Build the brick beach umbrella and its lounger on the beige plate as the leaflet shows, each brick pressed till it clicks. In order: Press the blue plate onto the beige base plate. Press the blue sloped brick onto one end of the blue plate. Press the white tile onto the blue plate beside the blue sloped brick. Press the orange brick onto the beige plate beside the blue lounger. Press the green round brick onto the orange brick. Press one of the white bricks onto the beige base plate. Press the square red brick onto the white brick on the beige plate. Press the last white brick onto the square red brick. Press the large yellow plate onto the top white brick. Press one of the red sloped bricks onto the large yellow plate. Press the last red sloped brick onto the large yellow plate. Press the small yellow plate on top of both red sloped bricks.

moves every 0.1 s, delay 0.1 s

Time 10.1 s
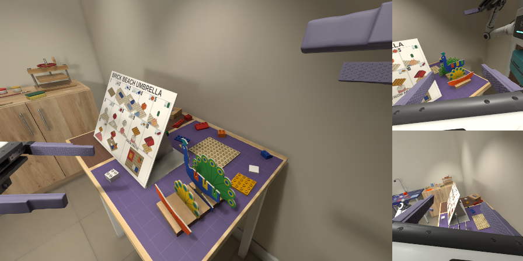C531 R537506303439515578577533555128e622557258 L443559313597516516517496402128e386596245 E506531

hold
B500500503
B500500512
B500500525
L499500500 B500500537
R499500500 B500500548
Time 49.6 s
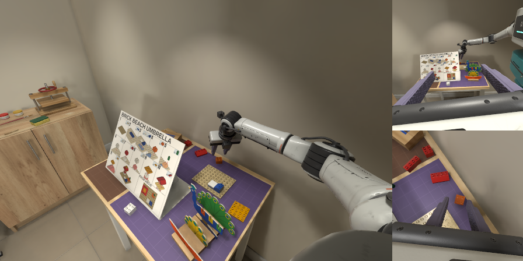C532 R528635418496590544600501509048e575569328 L400559252559517579580496440128e406595163 E463532

R502518507
R501511502501501500500
hold
hold
R499500500
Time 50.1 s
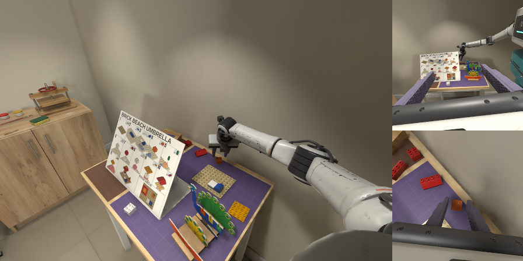C532 R529643422500589545600500500048e570572329 L400559252559517579580496440128e406595163 E463532

hold
R500501500
R501506500
R500511500
R500513500500499500500
R500513500
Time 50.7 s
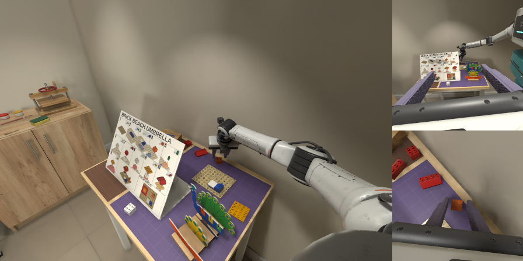C532 R529645422500589545600500500048e569573329 L400559252559517579580496440128e406595163 E463532

R500510500
R500507500
hold
R500501500
hold
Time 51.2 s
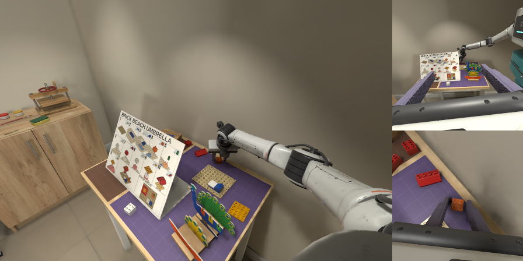C532 R529650422499589545600500501048e567574328 L400559252559517579580496440128e406595163 E463532

hold
R500500500500500500460
R500500500500500500460
R500500500500500500460
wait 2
R500500500500500500466
hold
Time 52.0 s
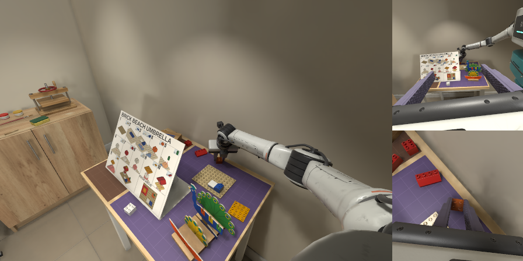C532 R530650422499589545600500501030e567574328 L400559252559517579580496440128e406595163 E463532

hold
R500496500
R500489500500501500500
R501480496500504500500
R502474490500508500500
R504476481500514500500
R506484471500519500500
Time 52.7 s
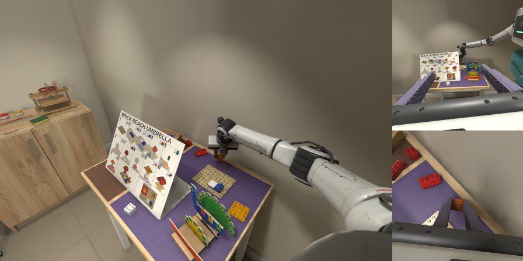C532 R530642420502589546600500495030e571572328 L400559252559517579580496440128e406595163 E463532

R507490464499522500500
R507493461499523500500
R507495461499523500500
R508496461499523499500
R507501465499521499500
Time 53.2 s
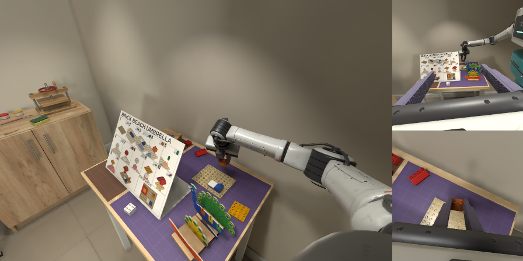C532 R533636401519589541590501457030e578572326 L400559252559516579580496440128e406595163 E463532

R505512471499518500500
R503518481499512500500
R502518491500506500500
R501515497
R500510500
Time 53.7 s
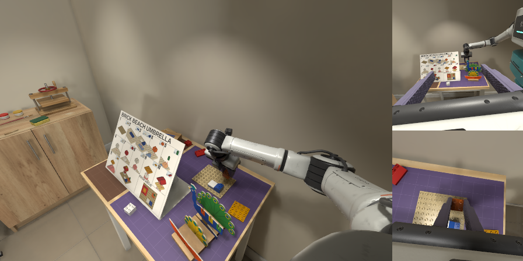C532 R536641388530589534575500434030e578576324 L400559252559517579580496440128e406595163 E463532

R499504501
hold
hold
R500504500
R501509500
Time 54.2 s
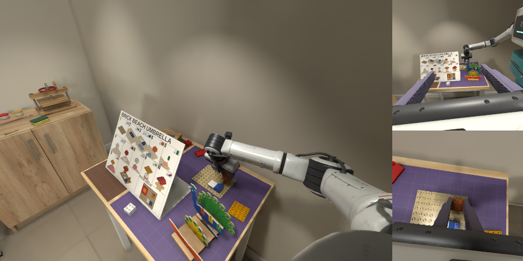C532 R535644388530589534575501433030e577577323 L400559252559517579580496440128e406595163 E463532

R501510500
R500507500
R500503501
R501501502
R499501501
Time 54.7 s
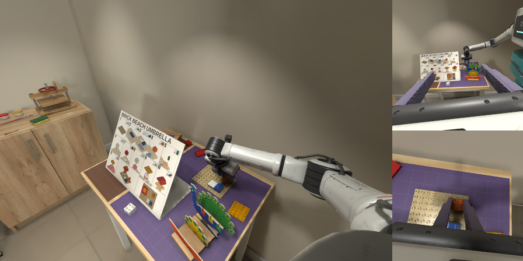C532 R536647389530589534575501434030e577578323 L400559252559516579580496440128e406595163 E463532

R497501499
R499501497
R502502497
R502504498499500500500
R501507500
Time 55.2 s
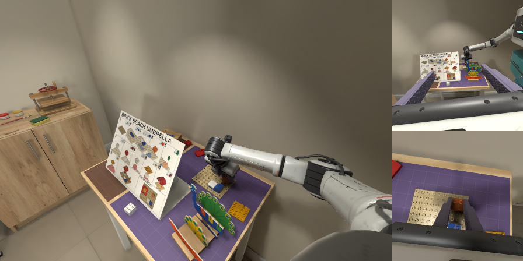C532 R536647388530589535575501434030e577578323 L400559252559516579580496440128e406595163 E463532

R501510500
R501511499499499499500
hold
hold
R501505500499500500500
R501501500
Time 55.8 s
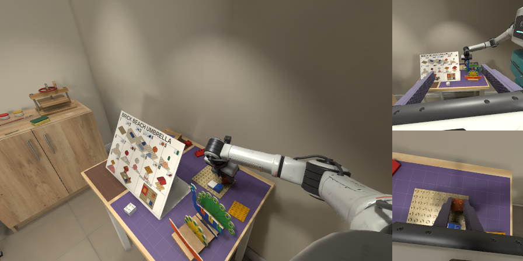C532 R536648388530589534575500434030e576578323 L400559252559516579580496440128e406595164 E463532

R501500501500500500500
hold
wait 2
R500500500500500500513
hold
hold
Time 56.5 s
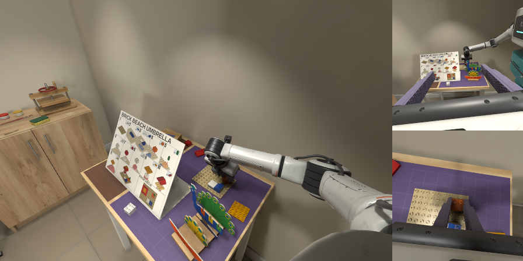C532 R536648388530589534575500434030e577578323 L400559252559517579580496440128e406595163 E463532

hold
R500499500
R500491500
R500481500
R501469500
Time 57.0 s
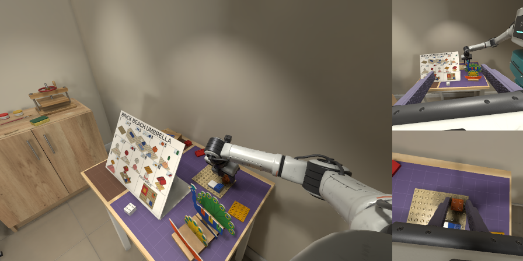C532 R536647388530589534575500434043e577578323 L400559252559517579580496440128e406595163 E463532

R504459499499499500500
R512452496499497501500
R523452492499495501500
R537464487498493501500
R548478483497492501500
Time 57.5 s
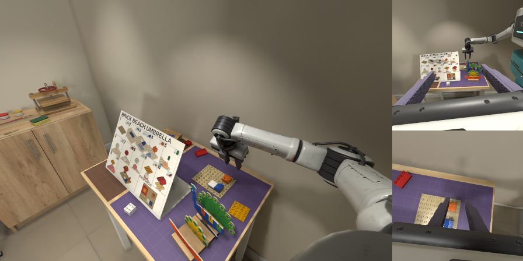C532 R541624386527590535578501437043e587568323 L400559252559516579580496440128e406595163 E463532

R553486481497492502500
R554489480497492502500
R554490480497492501500e533418464
R554489481497491501500e519421461
R553488482497492502500e511435460
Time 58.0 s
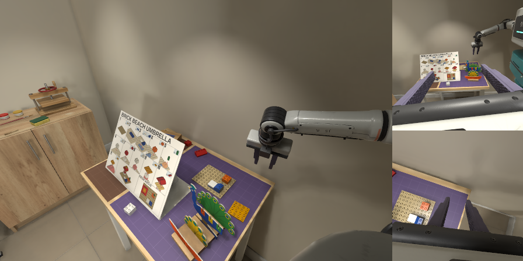C532 R569616376520592535587500450043e612533307 L400559252559516579580496440128e406595163 E463532

R549488483497494501500
R540487486499496501500
R531488489499497500500
R520491493
R511495497
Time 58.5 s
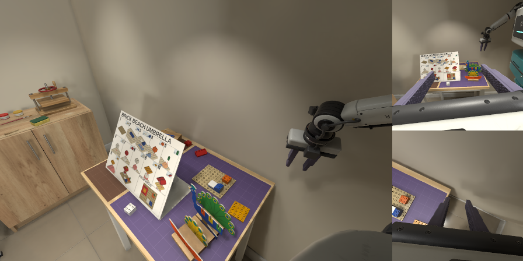C532 R593609367514593533592501460043e615508289 L400559252559516579580496440128e406595163 E463532

R505498499
hold
R500500500
hold
hold
B500500507
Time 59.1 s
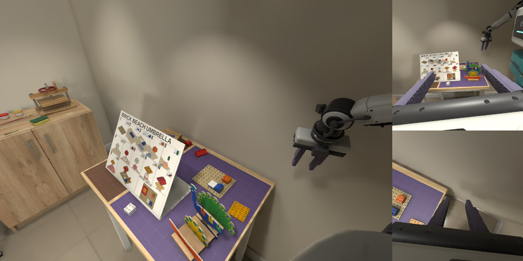C532 R596608366514593533592500460043e615506286 L400559252559516579580496440128e406595163 E463532

B500500520
R499500501 B500500535
L499500499 B500500548
R499500500 B500500558
R499500500 B500500566
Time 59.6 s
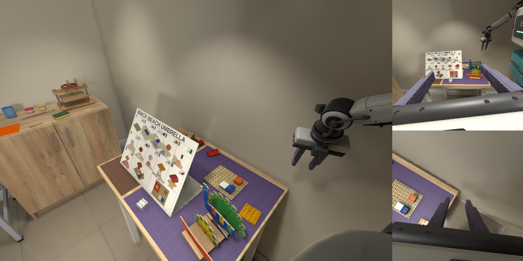C532 R595608366514593533592500460043e615506287 L400559252559517579580496440128e406595163 E463532

B500500570
L500500499 B500500572
B500500570
L500500500 B500500565
B500500557
